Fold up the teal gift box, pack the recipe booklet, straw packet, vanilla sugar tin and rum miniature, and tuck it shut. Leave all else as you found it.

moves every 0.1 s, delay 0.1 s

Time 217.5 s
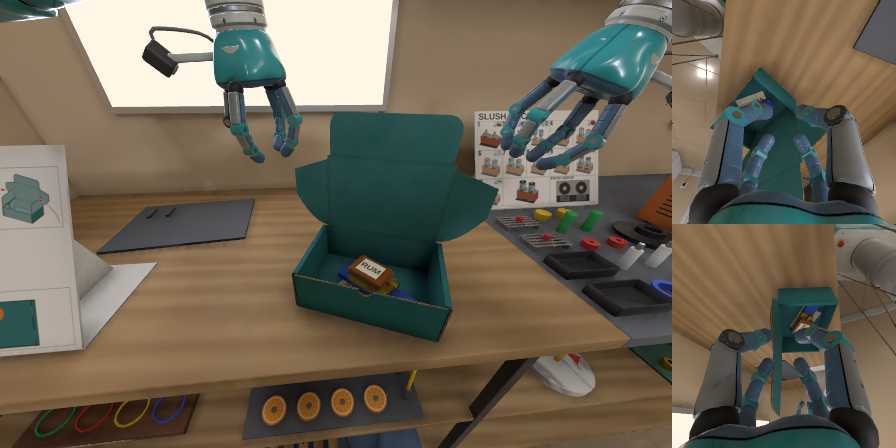C532 R567525326466593511415474454038t500474623i525500623m500525623r474500623e612489255 L480523331509600504407507535038t500526623i526500623m500475623r474500623e406484312 E519532

R498505503 L501496515502516494500
L501495514502516494500
L501496515502516494500
L501497516501516494500
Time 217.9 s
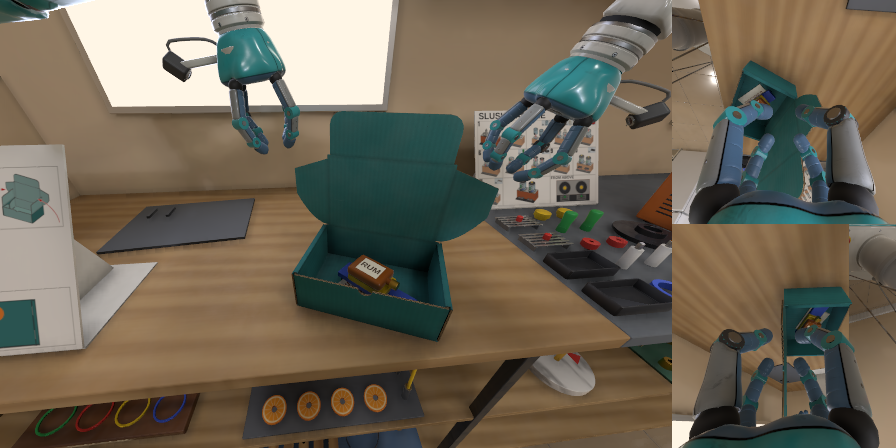C532 R566528328466593511415475454038t500474623i525500623m500525623r474500623e611490256 L481521338519598503419513557038t500526623i526500623m500475623r474500623e405484311 E519532

L502498515501516494500
L503498514501516494500
R500498498 L503499515500517494500
R501498498 L504501516499517494500
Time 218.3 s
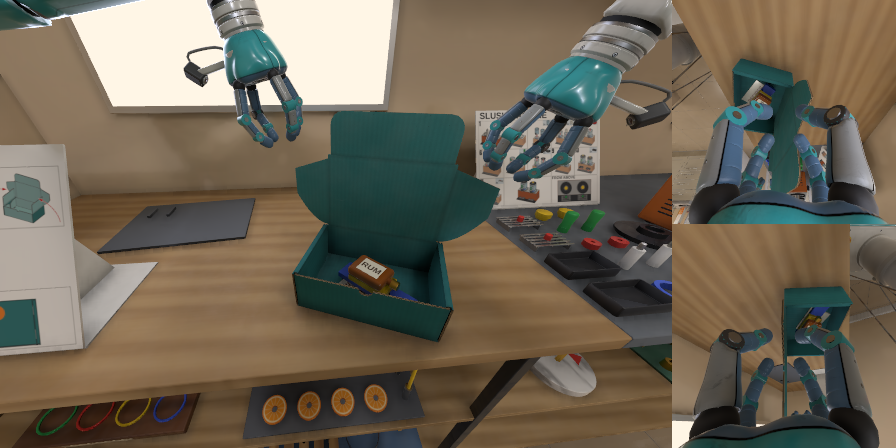C532 R566528328466593512415475454038t500474623i525500623m500525623r474500623e611490255 L482521345528596498437520575038t500526623i526500623m500475623r474500623e407485311 E519532

L505504517500516494500
L506514516500513496500
L505522514500509497500
L503516508
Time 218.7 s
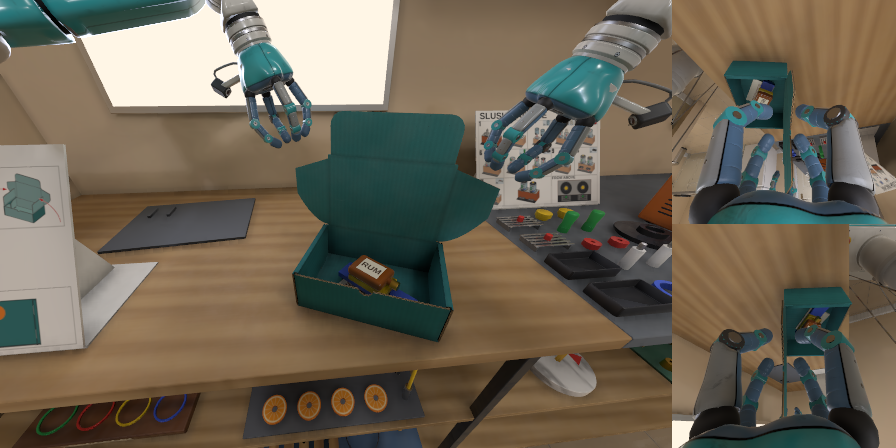C532 R567528328466593512415475454038t500474623i525500623m500525623r474500623e611490255 L484526352533594490456525586038t500526623i526500623m500475623r474500623e412489313 E519532

L500505502500501499500
hold
hold
hold
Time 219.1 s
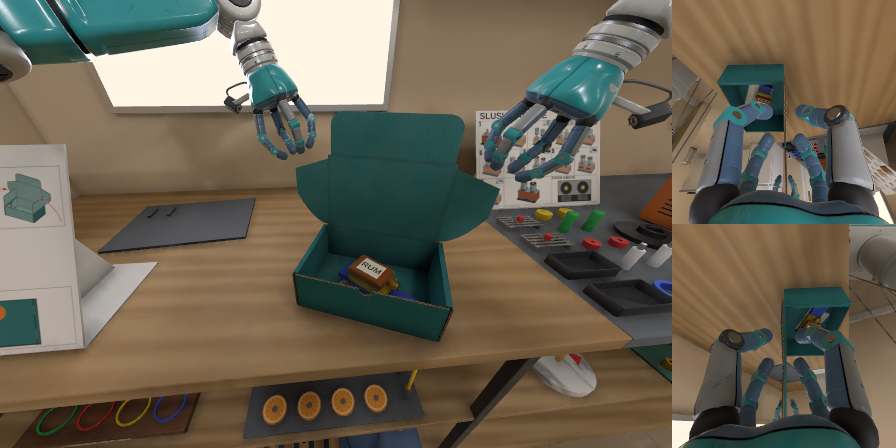C532 R567528328466593512415475454038t500474623i525500623m500525623r474500623e611490255 L485529354535593489459526587038t500526623i526500623m500475623r474500623e413490313 E519532

hold
R500498500
hold
hold
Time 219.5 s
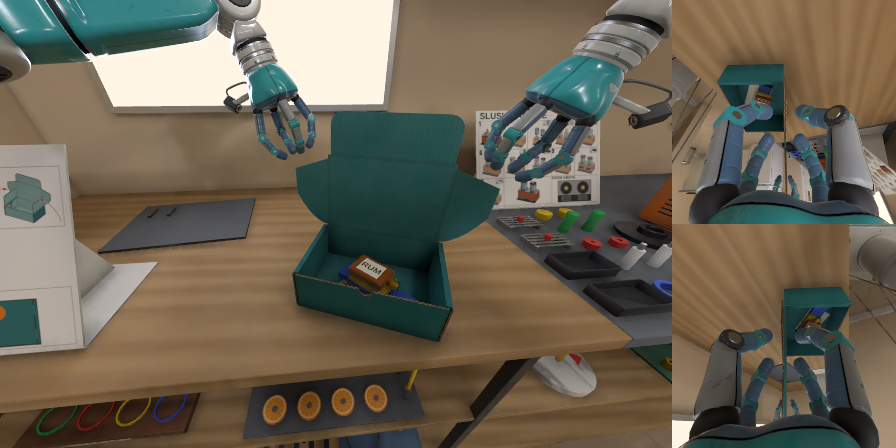C532 R567528328466593512415475454038t500474623i525500623m500525623r474500623e611490255 L485529354535593489459526587038t500526623i526500623m500475623r474500623e413490312 E519532

hold
R496507500 L503508498
R493517501 L506517496500501500500
R492521502500499500500 L508521496
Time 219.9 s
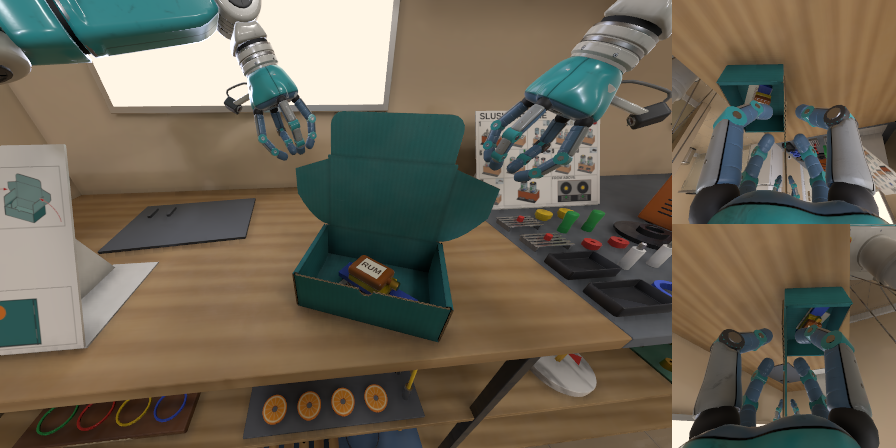C532 R566530329466593512415475454038t500474623i525500623m500525623r474500623e610492256 L486532353534593489459526587038t500526623i526500623m500475623r474500623e414492312 E519532

R492520502 L508520497501501500500
R492520502 L507520496
R492518501 L506518496
R495510500 L504511497
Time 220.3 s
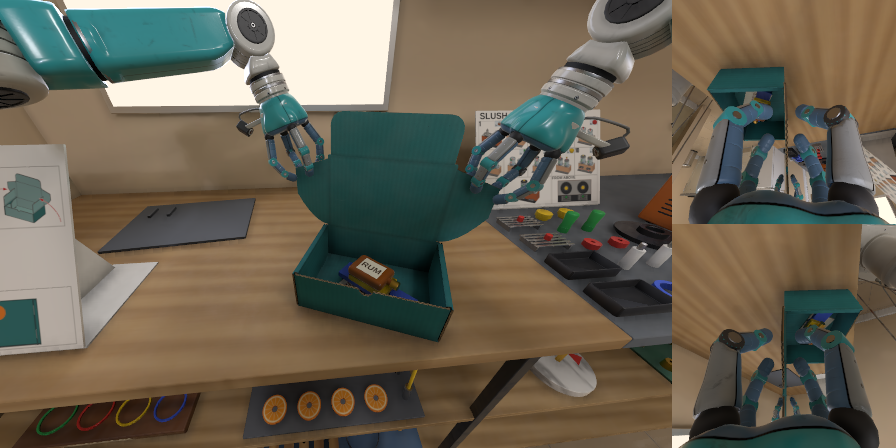C532 R562540330466593511415474453038t500474623i525500623m500525623r474500623e607496256 L489541352534593489460525588038t500526623i526500623m500475623r474500623e416497312 E519532

R498503500
hold
hold
hold
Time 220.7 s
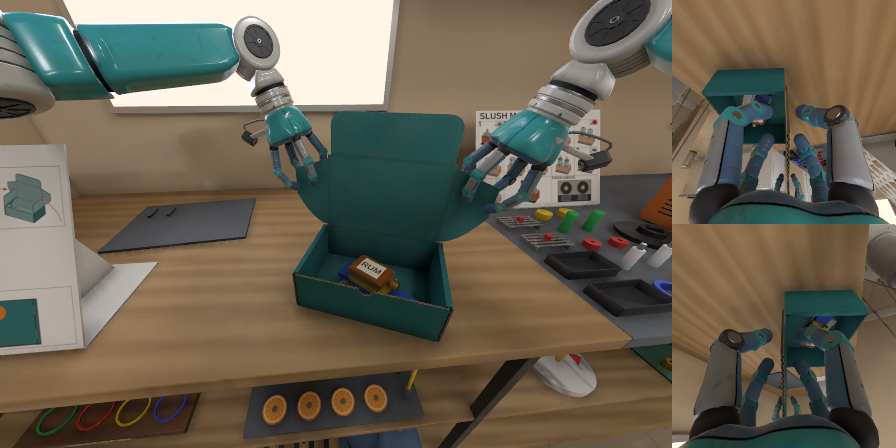C532 R561542330466593511415475453038t500474623i525500623m500525623r474500623e606497257 L490543352534593489460525588038t500526623i526500623m500475623r474500623e416497311 E519532

L500498499500501500500
Rt500505500i494500500m500494500r505500500 Lt500495500i494500500m500505500r505500500
hold
Rt500506500i494500500m500494500r505500500 L499499499t500495500i494500500r505500500
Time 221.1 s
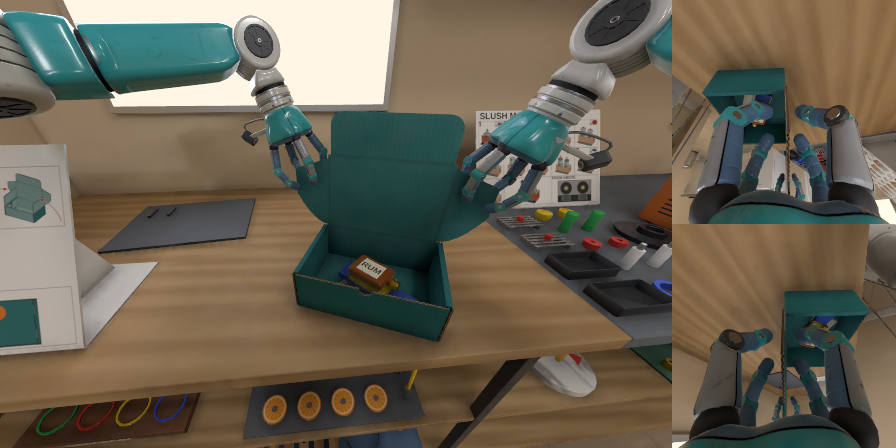C532 R561542330466593511415475453033t500476623i523500624m500523624r476500623e606497256 L490543351534593489461525588034t500524623i523500624m500476623r476500623e416497312 E519532

Rt500506500i494500500m500494500r506500500 Lt500495500i494500500m500505500r505500500
Rt500505500i494500500m500494500r505500500 Lt500495500i494500500m500505500r505500500
Rt500506500i494500500m500494500r506500500 Lt500495500i494500500m500505500r505500500
Rt500506500i494500500m500494500r506500500 Lt500495500i494500500m500505500r505500500
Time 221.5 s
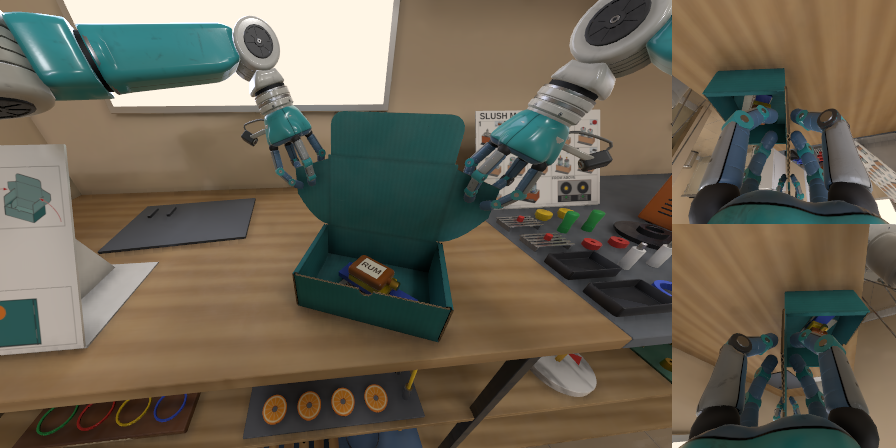C532 R561542330466593511415475453020t500483623i516500624m500516624r482500623e606497256 L490543351534593489461525588022t500517623i517500624m500482623r482500623e416497311 E519532

Rt500505500i494500500m500494500r506500500 Lt500495500i494500499m500505500r505500500
Rt500506499i494500499m500494499r506500499 Lt500495500i494500499m500505500r506500500
Rt500506499i493500499m500493499r506500499 Lt500495500i494500500m500505500r506500500
Rt500504500i494500499m500497499r506500500 Lt500495500i495500500m500505500r506500500
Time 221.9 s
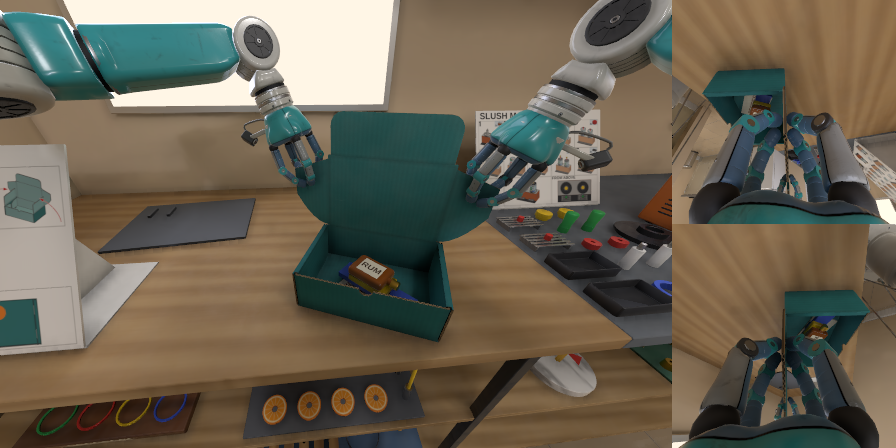C532 R561542330466593511415475453007t500490623i510500624m500511624r489500623e606497256 L490543351534593489461525588011t500512623i510500623m500487623r487500624e416497311 E519532

Rt500499500i499500499m500499499r505500500 Lt500500499i500500499m500505500r501500499
Rt500505497i492500495m500491495r506500496 Li500500499m500506500
Rt500514491i480500487m500479487r517500488 Lm500506499
Rt500521486i470500478m500470478r526500479 Lt500495498i492500497m500506496r509500496
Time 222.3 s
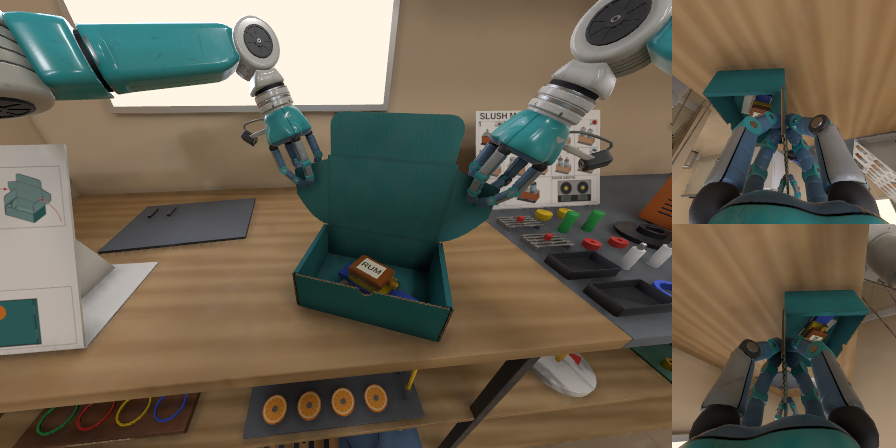C532 R561542330466593511415475453005t500491623i509500623m500509623r491500623e606497256 L490543351534593489461525588006t500511623i510500623m500492624r488500624e416497311 E519532

Rt500521485i470500476m500469476r528500478 Lt500486493i481500488m500517488r521500488
Lt500479487i472500479m500526478r530500479
Rm500471477 Lt500479486i470500476m500529476r530500477
Lt500481487
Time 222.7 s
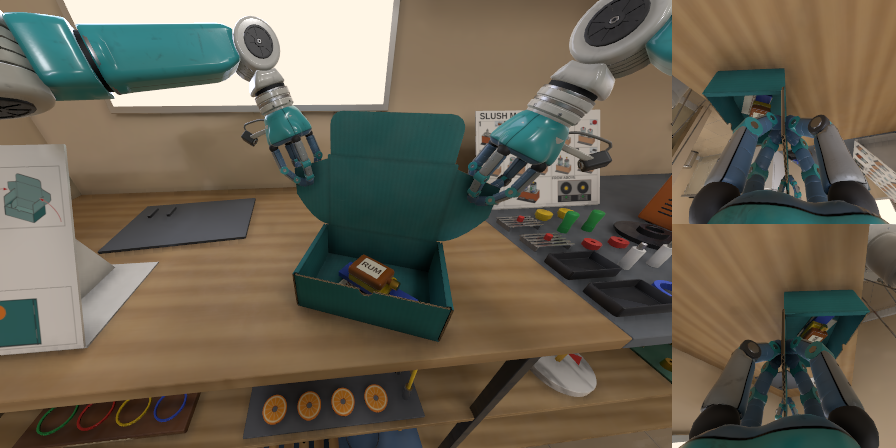C532 R561542330466593511415474453001t500493622i507500623m500508623r493500622e606497257 L490543351534593489461525588001t500508622i507500622m500494622r491500622e416497311 E519532

hold
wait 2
R499498496501507499500 L499498496500492500500
R497498493501515499500 L499498492501484500500
R496498491501518500500 L498498490501481499500
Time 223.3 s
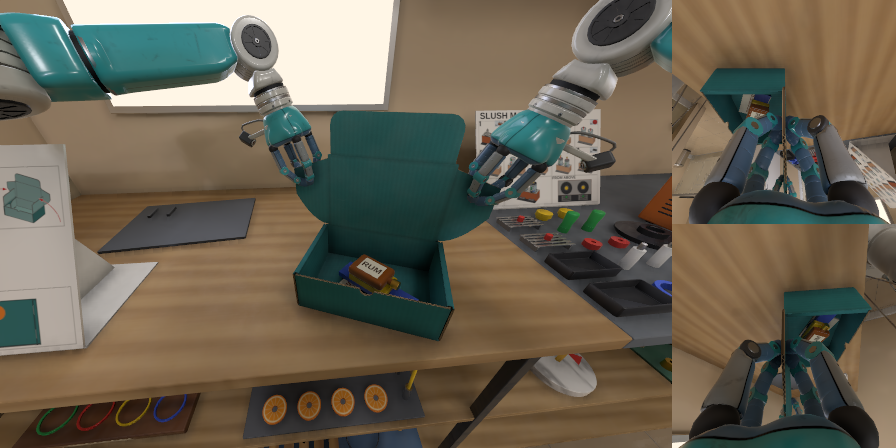C532 R561542329468593515411475463002t500493622i507500623m500508623r493500622e608498255 L490543350535593493450525583001t500508622i507500622m500494622r491500622e413498310 E519532

R496498491501518500500 L498498490501481499500e485500495
R495499492501518500500 L499499491500481500500
R495499493501518500500 L500499491500481499500
R494499493502518501500 L500499491501482499500
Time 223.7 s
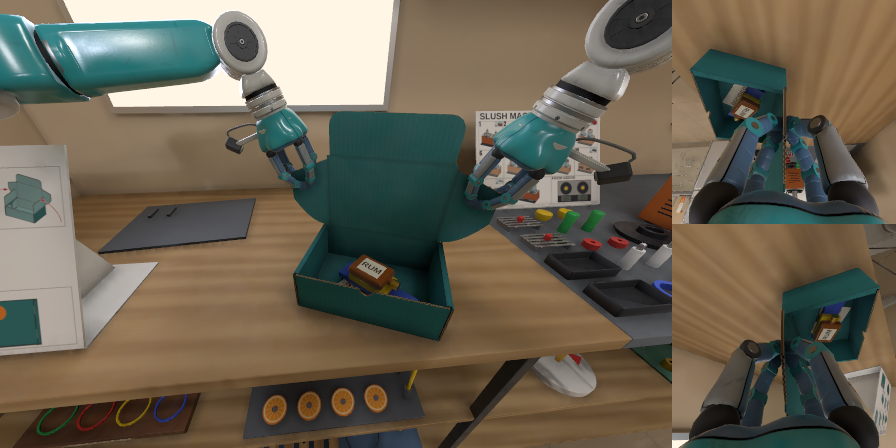C532 R559542326473593525404476488002t500493622i507500623m500508623r493500622e611500251 L489544347536593504429525566001t500508622i507500622m500494622r492500622e408499308 E519532

R493499492502519500500e505503495 L501498491501482499500
R493499493502519500500 L502498490501481499500r528500479
R493499493502518500500 L502499491501481499500
R493500493501518501500 L502499491501481498500
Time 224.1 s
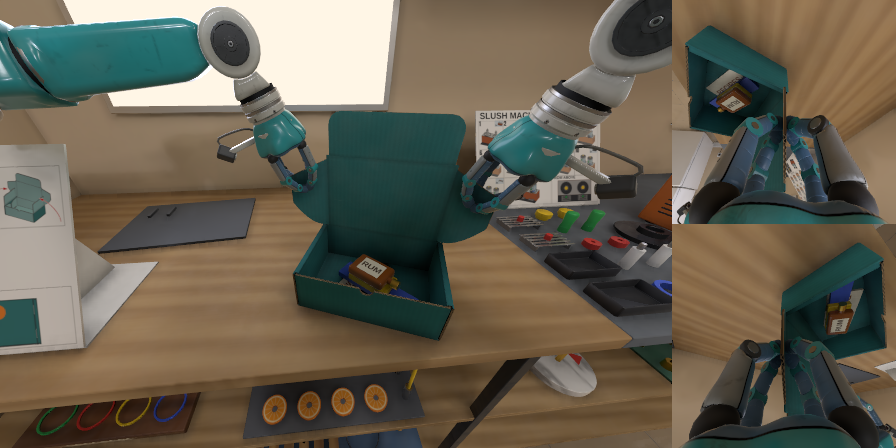C532 R557542324481592534404475514002t500493622i507500623m500508623r493500622e613502250 L490543344535592516414525545001t500508622i507500622m500494622r492500622e405500307 E519532

R493500494502518501500 L503499490501481498500
R492500495502518500500 L503499491502481498500
R492500495502518500500 L504500491502481498500
R492500495503518501500 L504500491501481498500
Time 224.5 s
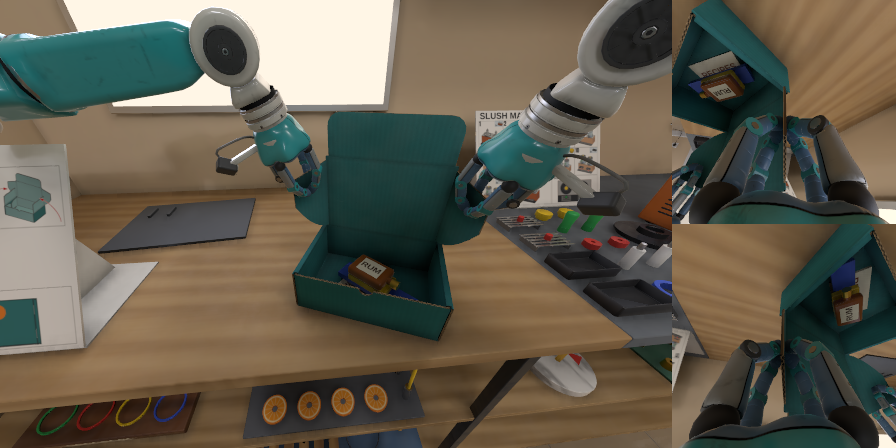C532 R554542322490591540411474538002t500493622i507500623m500508623r493500622e611505250 L491544340531591528405526519001t500508622i507500622m500494622r492500622e406503306 E519532

R492500495503518501500 L505499491501481498500
R492500495502518501500 L505499492502482498500
R492500496503518500500 L505500492502482498500
R491501497503518500500 L505500492502481497500
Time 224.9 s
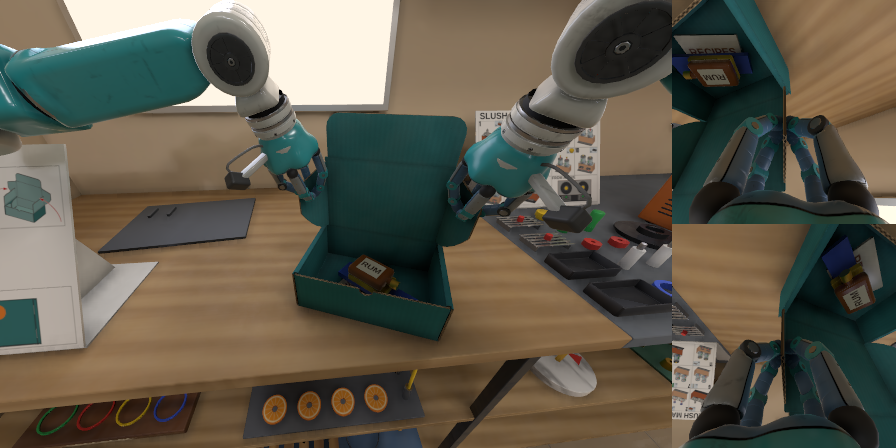C532 R551543320501589545425470559002t500493622i507500623m500508623r493500622e606508251 L493544337525589538405529493001t500508622i507500622m500494622r492500622e410507305 E519532

R492501498503518501500 L505500493502481497500
R492501498503518502500 L506500493502482497500
R492501498504518502500 L506500493502482497500
R492501498504518501500 L506500494502482497500
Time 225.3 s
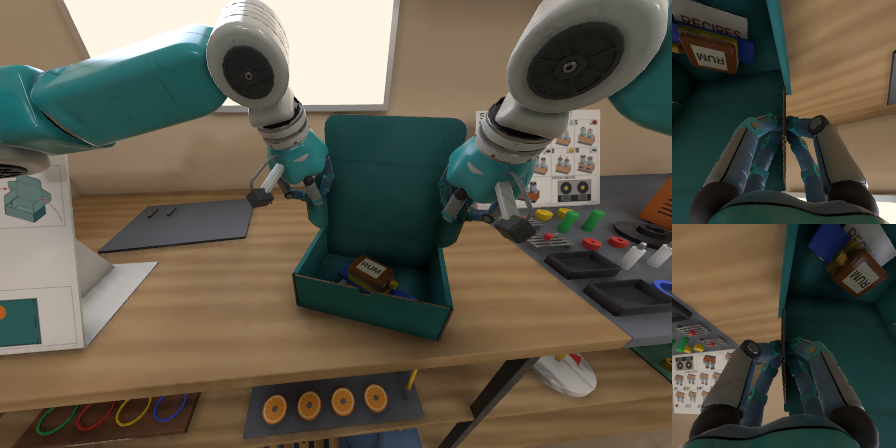C532 R548543320511587548445465576001t500493622i507500622m500508623r493500622e600511253 L495545335517587546411534468001t500508622i507500622m500494622r492500622e416512305 E519532

R492502497504517500500 L506501493503483496500
R494505493509511499500 L502504491508488495500
R495509488514504496500 L499508488513494495500
R496512486516500495500i472500478m501471477r527500478 L496511486516498496500
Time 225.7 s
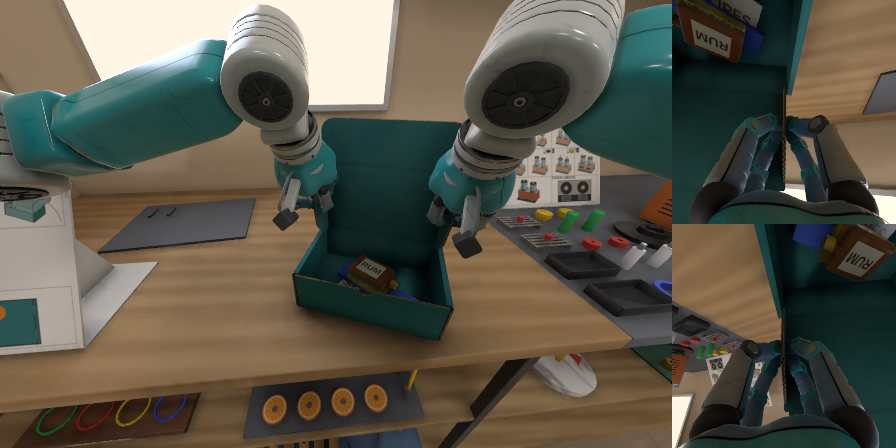C532 R545545317521580557457455579001t500493622i507500622m500508623r493500622e596516252 L496547332513580558421544457001t500508622i507500622m500494622r492500622e418518302 E519532

R497514486517499494500 L495513486518501496500
R498515487517498493500 L495514487518502496500
R498514489515497493500 L495513489517502496500
R499509493509498496500 L497508493510502498500
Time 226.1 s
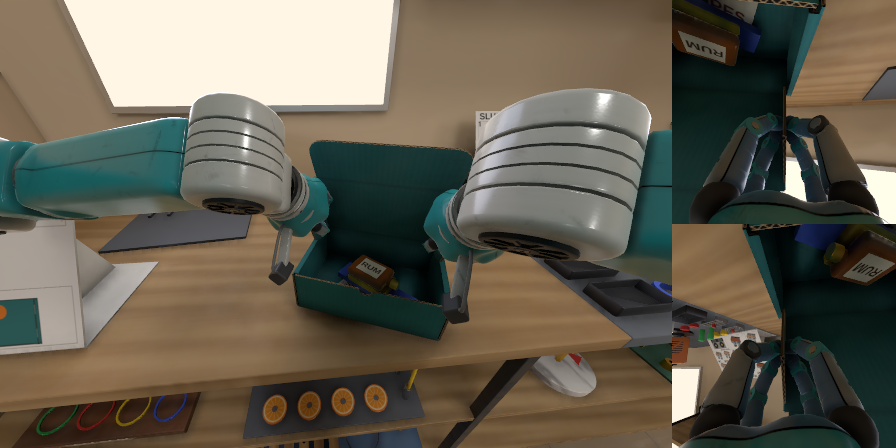C532 R544551312525561575451441565001t500493622i507500623m500508623r493500622e598522247 L495552327520561577424559473001t500508622i507500622m500494622r492500622e413524296 E519532

hold
hold
hold
R500506497506499497500e501501498 L499505497506500499500
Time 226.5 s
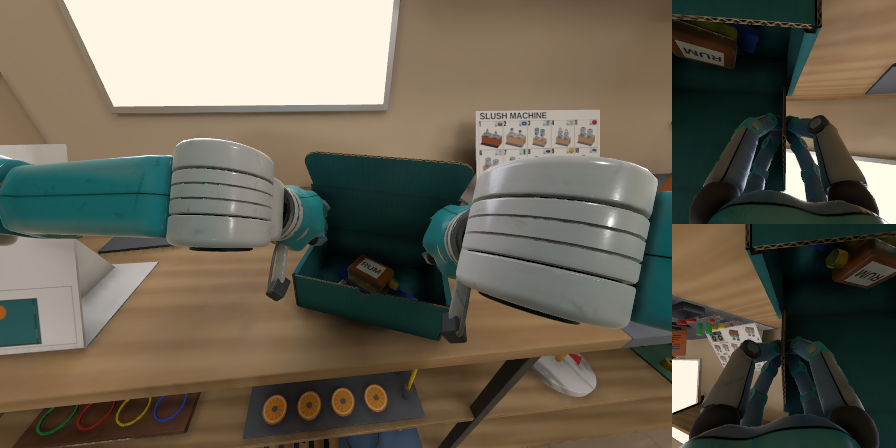C532 R544551312525559577450440563001t500493622i507500623m500508623r493500622e598523246 L494553326521559578424560475001t500508622i507500622m500494622r492500622e412525295 E519532

R500512495511499495500 L498511495512500497500
R500514494513499494500 L497514493514501496500i471500476m501529476r527500480
R499515494513499494500 L497514494515501497500e495510488
R499515494514499494500 L497514494515501497500e497509489
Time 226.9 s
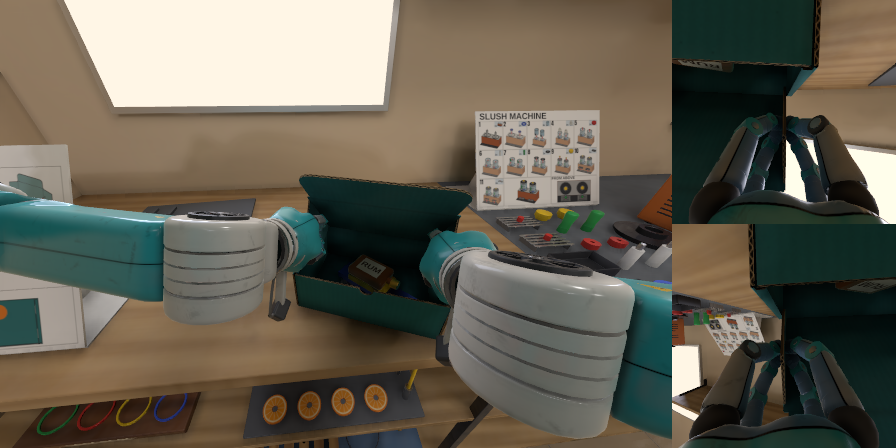C532 R543557309528542587445433550001t500493622i507500623m500508623r493500622e598526243 L493558324524541588426567489001t500508622i507500622m500494622r492500622e410529290 E519532

R499513494513499495500 L498512494513501497500
R500508496507499497500 L498507496508501498500
R500501499501499498500 L499501498502500500500
R502493502493499500500 L500492502494501503500
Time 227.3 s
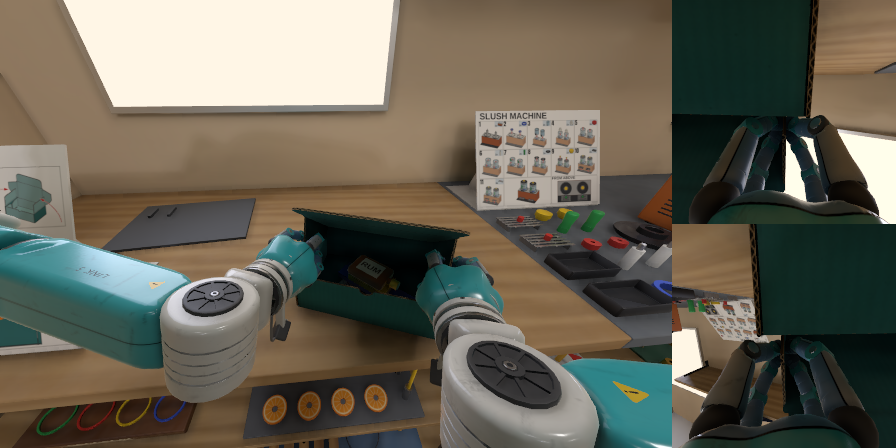C532 R543560308528530591441431541001t500493622i507500623m500508623r493500622e597529241 L493562322526529592428569498001t500508622i507500622m500494622r492500622e409532287 E519532

R504486505486498501500 L500485505487503507500
R505483506482497501500 L499482508485504508500
R505483507482496501500e512479512 L500483508485504508500
R506484508482495501500 L500483509485505509500
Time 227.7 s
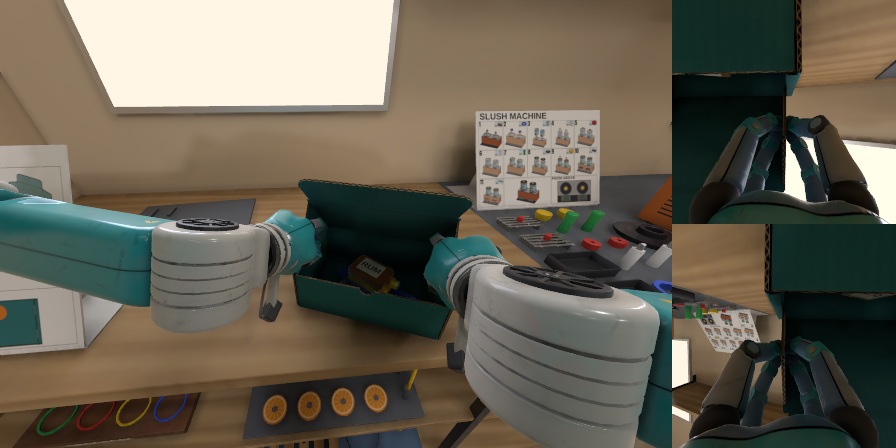C532 R545554310523550583439440553001t500493622i507500623m500508623r493500622e602522244 L493556325526550582420559489001t500508622i507500622m500494622r492500622e408524294 E519532

R506485507484495500500 L499484509486505508500
R505490504490497500500 L499489505491503505500
R503495501496499499500i471499477m501471477r528499477
R502498499i471499477m501471478r528499477
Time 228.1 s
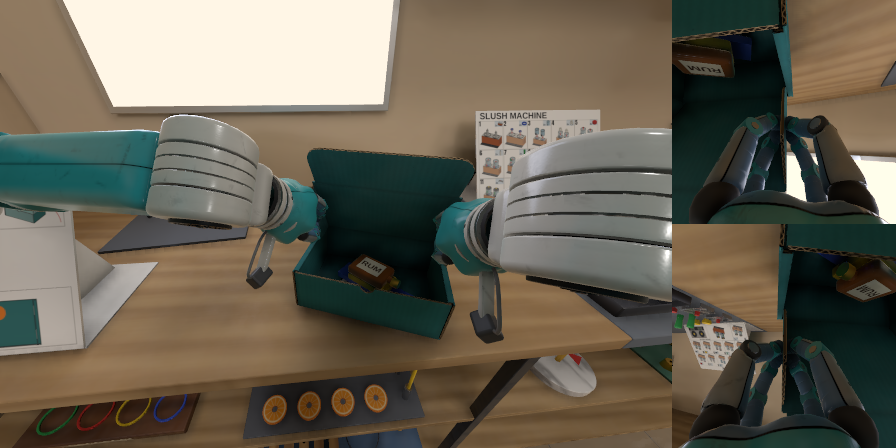C532 R546551312518563575437448558001t500493622i508500623m500507623r493500622e604516247 L493552327526563573416551485000t500507622i507500622m500494622r491500623e408518298 E519532

Li470500474m501529475
R500499499500500500500i471499477m501471478r528499477 L500499499500500500500
Ri471499477m501472477r528499477
Ri471499477m501472477r528499477
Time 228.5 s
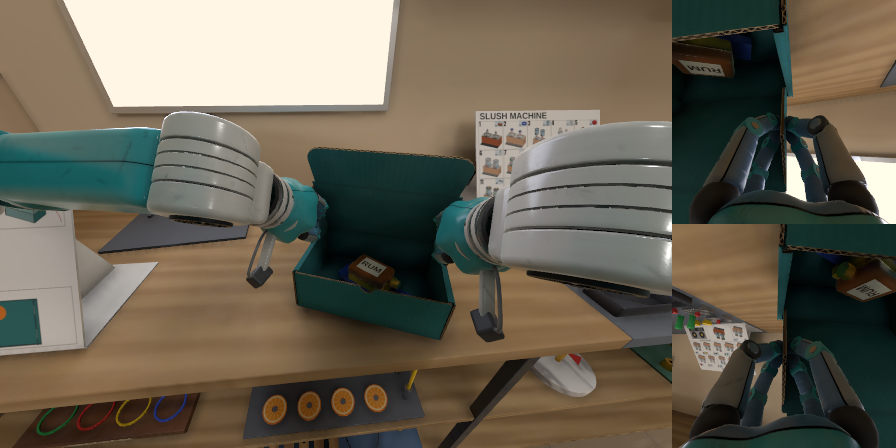C532 R546551312518563575438448559001t500493622i508500623m500507623r492500622e604516247 L493552327526564573416552485000t500507622i507500622m500494622r491500623e408518298 E519532

Ri471499477m501472477r528499477
Rt500517489i474499481m501475482r525499481 Lt500485490i474500479m501526480r524500484
Rt500507496i488500494m501489494r511500494 Lt500493496i488500493m501512493r511500494
Rt500499500i501500500m500501500r499500500 Lt500501500i501500500m500499500r499500500
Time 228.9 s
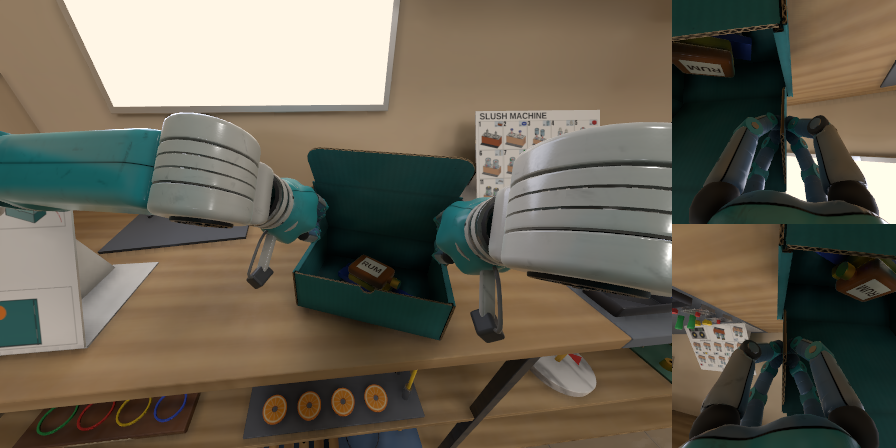C532 R546551312518563575438448558002t500493622i508500623m500508623r492500622e604516247 L493552327526563573416552485001t500508622i507500622m500493623r491500623e408518298 E519532

Rt500498500i502500500m500502500r498500500 Lt500502500i502500500m500498500r498500500
Rt500498500i503500500m500503500r497500500 Lt500502500i503500500m500497500r497500500
Rt500497499i504500499m500503499r497500499 Lt500503499i503500499m500497499r497500499
Rt500489500i512500500m500512500r489500500 Lt500511500i512500500m500487500r489500500
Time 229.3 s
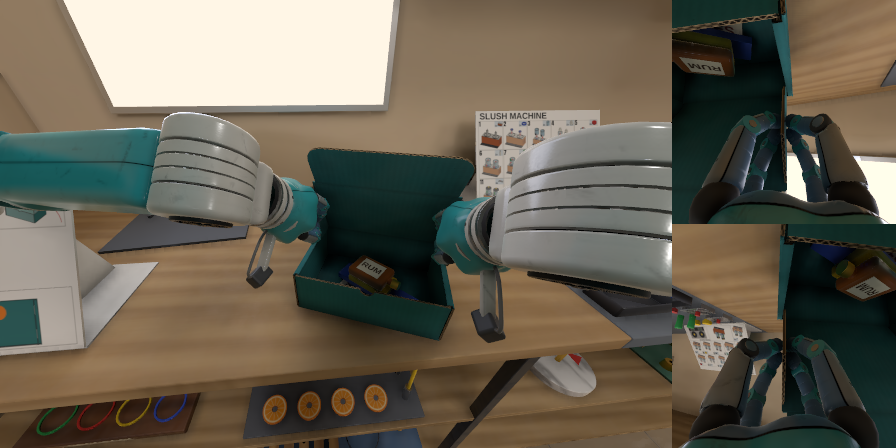C532 R546551312518563575437448558008t500489623i511500623m500511623r489500622e604516247 L493552327526563573416551485008t500511622i510500623m500490623r488500623e408518298 E519532

Rt500481500i519500499m500517500r482500500 Lt500518500i518500500m500482500r483500500
Rt500487500i514500500m500513500r485500500 Lt500513501i514500501m500486501r487500500
Rt500494500i507500500r492500501 Lt500506500i507500500r493500500
Rr498500501 Li502500500
